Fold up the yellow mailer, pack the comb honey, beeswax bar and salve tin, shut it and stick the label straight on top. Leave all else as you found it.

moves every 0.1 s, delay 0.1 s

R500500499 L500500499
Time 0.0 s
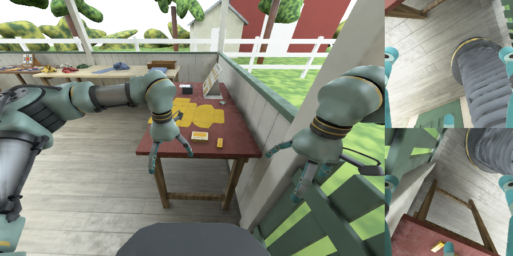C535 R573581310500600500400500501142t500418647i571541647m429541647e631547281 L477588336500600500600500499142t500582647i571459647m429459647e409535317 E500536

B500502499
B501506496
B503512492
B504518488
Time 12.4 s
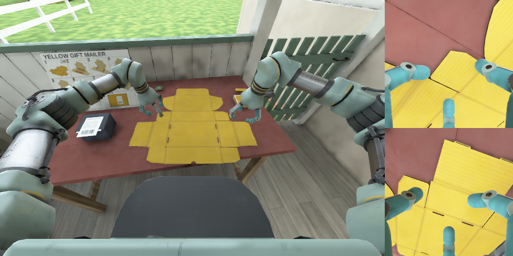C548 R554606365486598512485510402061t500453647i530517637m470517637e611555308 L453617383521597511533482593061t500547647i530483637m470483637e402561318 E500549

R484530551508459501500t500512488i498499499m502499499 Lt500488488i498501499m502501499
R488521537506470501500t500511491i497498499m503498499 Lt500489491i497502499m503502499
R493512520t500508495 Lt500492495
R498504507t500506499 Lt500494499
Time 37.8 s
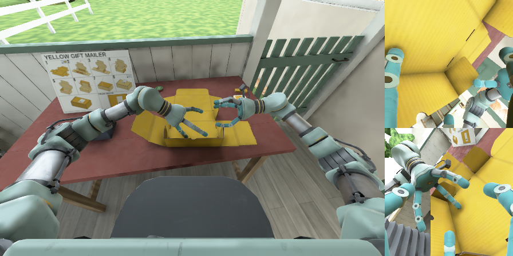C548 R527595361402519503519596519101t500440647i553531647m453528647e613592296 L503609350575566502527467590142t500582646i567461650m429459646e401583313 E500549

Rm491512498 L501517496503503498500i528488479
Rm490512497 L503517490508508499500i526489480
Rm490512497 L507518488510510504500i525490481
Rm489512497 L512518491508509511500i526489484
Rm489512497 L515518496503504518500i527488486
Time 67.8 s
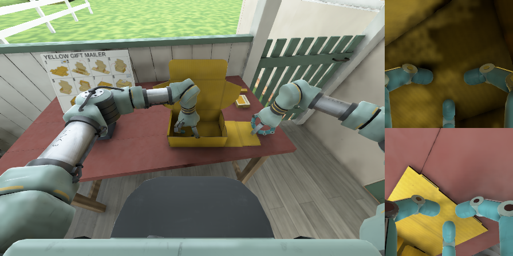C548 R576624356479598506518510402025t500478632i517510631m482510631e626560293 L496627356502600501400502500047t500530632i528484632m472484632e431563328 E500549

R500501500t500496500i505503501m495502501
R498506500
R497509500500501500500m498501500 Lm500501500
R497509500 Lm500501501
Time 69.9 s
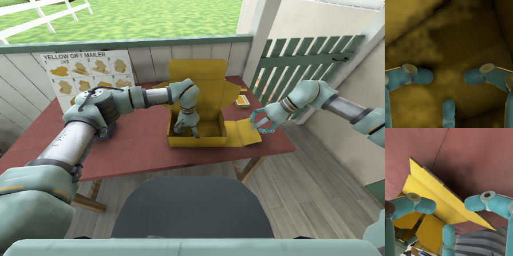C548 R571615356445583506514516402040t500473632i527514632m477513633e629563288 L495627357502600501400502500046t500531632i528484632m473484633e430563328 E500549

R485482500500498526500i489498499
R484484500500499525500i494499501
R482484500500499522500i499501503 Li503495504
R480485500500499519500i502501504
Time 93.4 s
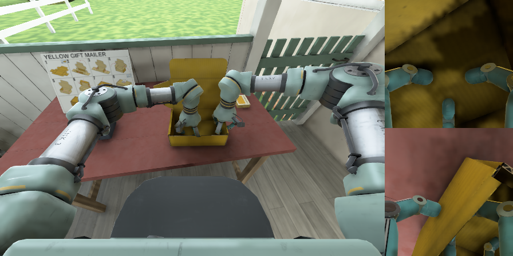C548 R534619356500600500400500498015t500481631i512508628m488508628e592542321 L496627356498600500400498498047t500532633i527484632m474484633e434561329 E500549

R502501500t500514493i492493496m509493495 Lt500499500m493494505
R502502500i492493496
R501505500t500515492i491493494m510492493
R501508501t500514492 Li510495506m492494505
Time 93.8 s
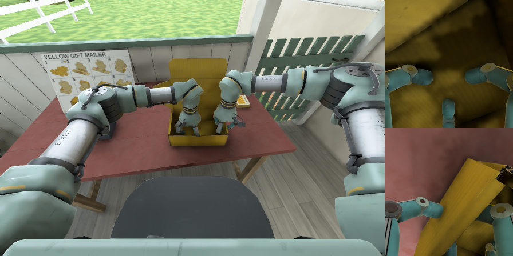C548 R534619356500600500400500498006t500484631i507506626m493506626e592542321 L496627356498600500400498498046t500532633i527484633m474484633e434561329 E500549

R501511501t500513493i492494495m509493494
R501514501t500511494i493494496m507494495 Lm492494504
R501515501i494495496 Lm491494504
R501516501t500510496i495495497m506494496 Li511495506
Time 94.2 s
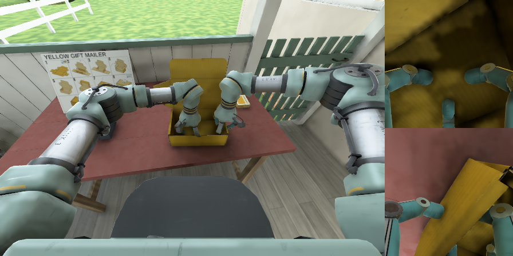C548 R534620356500600501400500498006t500484630i507506627m494506627e593543321 L496627356498600500400498498046t500532633i526484633m474484633e434561329 E500549

R501517500t500509496m505494496
R501516500 Lm491495504
R500513500m505495496 Li512495506
R500511500t500509497i496495497
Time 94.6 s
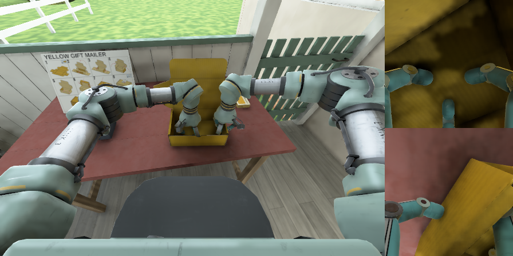C548 R534623356500600501400500498006t500485630i507506627m494506628e592544321 L496627356498600500400498498046t500532633i526484633m473484633e434561329 E500549

Rm504495496 Lm491495504
Rt500508497 Li513495505
Rm504495497
Rt500509496m505495496
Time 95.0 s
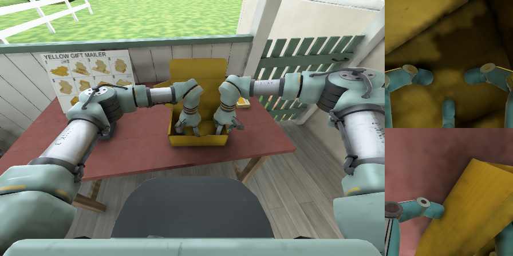C548 R534624356500600501400500498006t500485630i507506627m494506628e592545321 L496627356498600500400498498047t500532633i527484633m472483633e434561329 E500549

Rt500513493i491492493m510492492
R500507500i490492492m510492491 Li513496505m491496504
R500508500t500513492
R500509500i490492491
R500511499
R500513499500500499500 Lm492496504
R500515499
R500517499499500498500 Lm492497504
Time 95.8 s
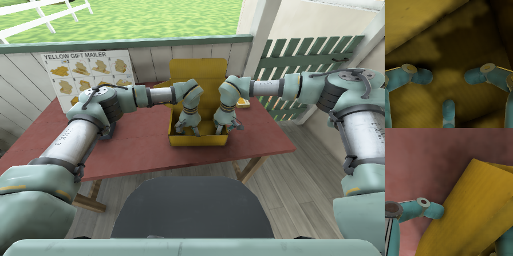C548 R534624356500600501400500498006t500485630i506506627m494506628e592545321 L496627356498600500400498498048t500531633i528484632m472483633e434561329 E500549

R500518499499500498500m510491491
R500518499499500498500
hold
R500514499 Lm493497504
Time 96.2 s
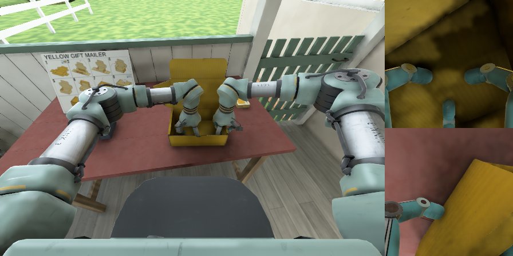C548 R534626356502600501400502498006t500485629i506506627m494506628e591546322 L496627356498600500400498498048t500531633i528484632m472484633e434561329 E500549

hold
R500511499
Li511495506
hold
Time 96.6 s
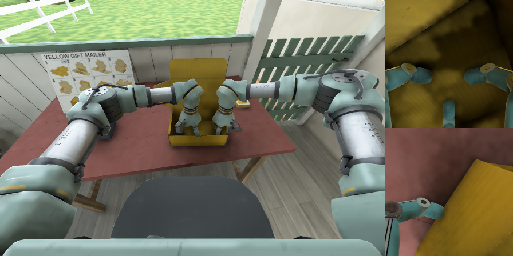C548 R534627356503600501400503498006t500485630i506506627m494506628e590546322 L496627356498600500400498498048t500531633i529484632m472484633e434561329 E500549

R500509499500500500500
R500508499503499500500
R500508499506499501500 Li510495506
R500507499508500501500 Lm494497504
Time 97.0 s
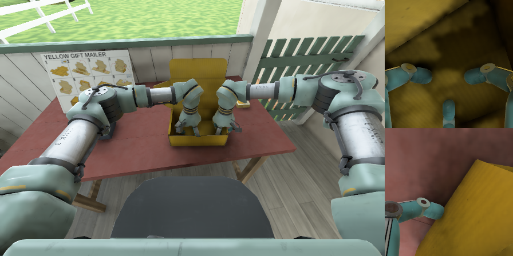C548 R534628356503600502400503498006t500485630i506506627m494506628e590547322 L496627356498600500400498498048t500531633i529484632m472484633e434561329 E500549

R500507499509500502500
R501507500510500502500
R501507500510500502500
R501507500510500502500
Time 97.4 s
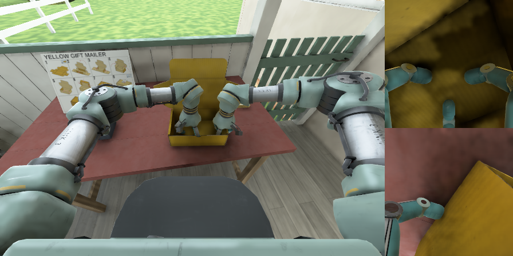C548 R534628356502599512400502498006t500485630i506506627m494506628e593547321 L496627356498600500400498498048t500531633i529484633m472484633e434561329 E500549

R501507500510500502500 Li509496506
R501508500511499502500 Lm494498504
R500508500510500501500m510491490
R500508500508500500500t500513492 Lm495498504
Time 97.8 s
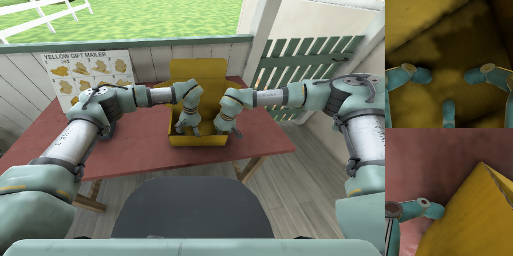C548 R534627357499598521400500498006t500485630i507507628m494507628e596547319 L496627356498600500400498498048t500531633i528484633m472484633e434561329 E500549

R500508500506500500500
hold
hold
Li508495506
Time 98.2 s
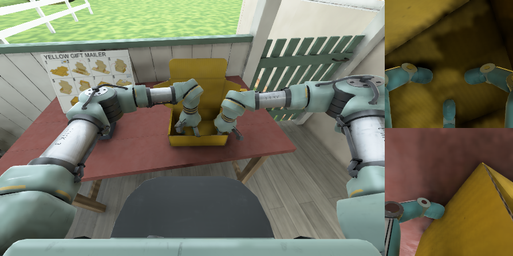C548 R534627357498597525400498498006t500485631i507507628m494507629e598548318 L496627356498600500400498498048t500531633i529484633m472484633e434561329 E500549

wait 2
R501507502507500499500t500508495i494494494m506494494
R501505505511500499500t500501499i499499499m501499499 Lm496497504
R501503507515501499500t500499500i501501500m499501500
R500502508516501499500t500497500i502501500m497501500e498499501 Li508494505m496497503
